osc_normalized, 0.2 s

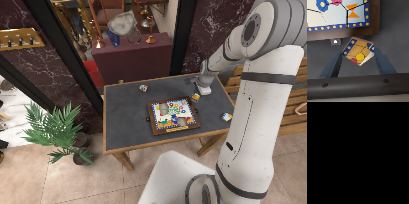R 524 165 74, 1 0 -100, 80 60 1, 61. Base. Head 26 57. Camera -13 182 739, 49 24 -84, 44 -90 0

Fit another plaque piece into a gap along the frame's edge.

[-0.322, 0.047, -0.009, -0.001, -0.007, 0.358, -0.02, 0.000, 0.000, 0.000, 0.000, 0.000]
